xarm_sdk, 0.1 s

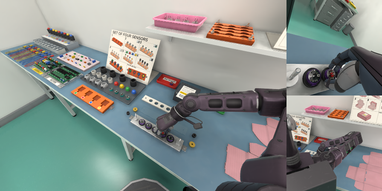R 333 -156 29, 0 1 -100, -9 100 1, 24, tips 13 20 104, 20 55 105, 5 59 105, -8 34 55, -18 32 50. Base. Head -12 46. Camera 129 -19 518, 68 -14 -72, -21 -98 0
arm.set_servo_cartesian([332.8, -155.9, 28.9, 179.7, 0.2, -174.7])
arm.set_gripper_position(255)
arm.move_thumb(12.5, 20.2, 104.2)
arm.move_index(20.3, 55.3, 105.3)
arm.move_middle(5.0, 58.5, 105.5)
arm.move_ring(-8.1, 34.0, 55.2)
arm.move_little(-17.7, 32.5, 49.9)
base.move(0.0, 0.0, 0.0)
head.move(-12.0, 46.0)

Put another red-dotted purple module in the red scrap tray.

arm.set_servo_cartesian([332.9, -155.9, 28.6, 179.7, 0.2, -174.7])
arm.set_gripper_position(77)
arm.move_thumb(13.5, 27.2, 103.2)
arm.move_index(19.3, 53.3, 104.3)
arm.move_middle(5.0, 53.5, 104.5)
arm.move_ring(-8.1, 34.0, 54.5)
arm.move_little(-17.8, 33.5, 48.9)
base.move(0.1, -0.1, 0.0)
